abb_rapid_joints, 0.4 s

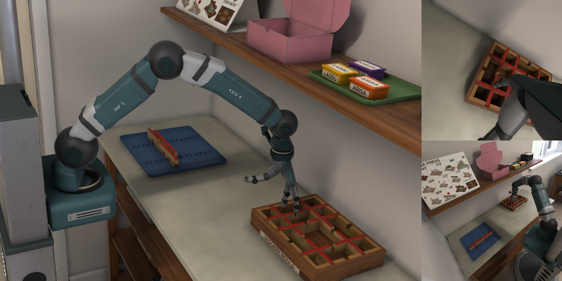R joints 23 37 86 53 -4, 551 -198 125, -53 18 -83, 78 -27 -56, 96, tips 15 -36 106, 25 116 120, 5 149 107. Torso joints 616. Base. Camera -215 -1279 908, 42 80 -42, 89 -45 5
MoveAbsJ [23.3,37.4,86.2,53.4,-4.4], vmax, fine, tool0;
g_MoveTo 96.0;
Set_thumb [14.9,-36.1,106.4];
Set_index [25.1,116.1,119.7];
Set_middle [5.4,148.9,106.9];
Set_torso [616.0];
Set_base [0.0,0.0,0.0];

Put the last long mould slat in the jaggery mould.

MoveAbsJ [12.7,27.7,102.2,48.1,-11.0], vmax, fine, tool0;
Set_thumb [14.8,-36.5,105.9];
Set_index [25.1,116.3,119.7];
Set_middle [4.6,149.1,105.8];
